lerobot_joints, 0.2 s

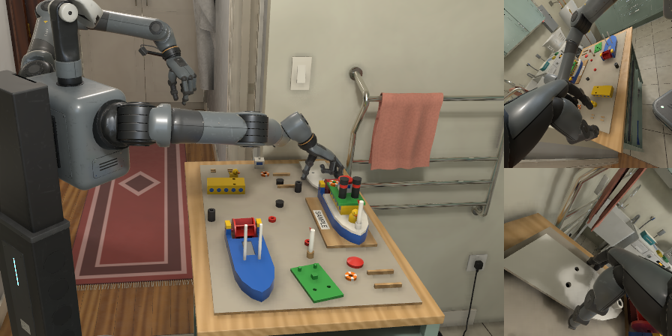R joints 71 53 -89 67 54 -59 89, 745 -366 899, 0 -1 -100, 73 -69 1, 96, tips 17 -13 122, 29 106 123, 6 107 124, -13 40 66. L joints 114 72 -96 111 142 -54 -43, 500 59 1131, 1 0 -100, 2 100 0, 19, tips 16 -22 124, 26 -71 125, 6 -44 75, -13 -40 66. Torso joints 666. Base. Camera -728 -1227 1711, 71 56 -42, 63 -77 4
{"right_j1.pos": 71.3, "right_j2.pos": 53.4, "right_j3.pos": -89.0, "right_j4.pos": 66.6, "right_j5.pos": 54.3, "right_j6.pos": -59.5, "right_j7.pos": 89.3, "right_grip.pos": 100, "right_thumb_x.pos": 16.5, "right_thumb_y.pos": -12.5, "right_thumb_z.pos": 121.9, "right_index_x.pos": 29.1, "right_index_y.pos": 106.0, "right_index_z.pos": 123.5, "right_middle_x.pos": 5.6, "right_middle_y.pos": 107.0, "right_middle_z.pos": 124.4, "right_ring_x.pos": -13.1, "right_ring_y.pos": 40.2, "right_ring_z.pos": 66.4, "left_j1.pos": 114.2, "left_j2.pos": 71.9, "left_j3.pos": -95.6, "left_j4.pos": 111.0, "left_j5.pos": 141.6, "left_j6.pos": -54.2, "left_j7.pos": -43.1, "left_grip.pos": 20, "left_thumb_x.pos": 16.4, "left_thumb_y.pos": -21.5, "left_thumb_z.pos": 123.5, "left_index_x.pos": 25.7, "left_index_y.pos": -71.1, "left_index_z.pos": 125.2, "left_middle_x.pos": 5.6, "left_middle_y.pos": -43.7, "left_middle_z.pos": 74.7, "left_ring_x.pos": -13.1, "left_ring_y.pos": -40.5, "left_ring_z.pos": 66.4, "t1.pos": 666.1, "forward.pos": 0.0, "left.pos": 0.0, "turn_left.pos": 0.0}

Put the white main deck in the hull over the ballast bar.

{"right_j1.pos": 71.3, "right_j2.pos": 53.3, "right_j3.pos": -89.0, "right_j4.pos": 66.5, "right_j5.pos": 54.3, "right_j6.pos": -59.4, "right_j7.pos": 89.3, "right_grip.pos": 100, "right_thumb_x.pos": 16.6, "right_thumb_y.pos": -8.2, "right_thumb_z.pos": 123.1, "right_index_x.pos": 29.0, "right_index_y.pos": 105.0, "right_index_z.pos": 124.0, "right_middle_x.pos": 5.6, "right_middle_y.pos": 105.4, "right_middle_z.pos": 124.4, "right_ring_x.pos": -13.2, "right_ring_y.pos": 40.2, "right_ring_z.pos": 66.5, "left_j1.pos": 114.2, "left_j2.pos": 71.9, "left_j3.pos": -95.6, "left_j4.pos": 111.0, "left_j5.pos": 141.6, "left_j6.pos": -54.2, "left_j7.pos": -43.0, "left_grip.pos": 20, "left_thumb_x.pos": 16.2, "left_thumb_y.pos": -20.8, "left_thumb_z.pos": 123.8, "left_index_x.pos": 25.4, "left_index_y.pos": -71.2, "left_index_z.pos": 125.2, "left_middle_x.pos": 5.6, "left_middle_y.pos": -43.8, "left_middle_z.pos": 75.2, "left_ring_x.pos": -13.2, "left_ring_y.pos": -40.5, "left_ring_z.pos": 66.5, "t1.pos": 666.1, "forward.pos": 0.0, "left.pos": 0.0, "turn_left.pos": 0.0}
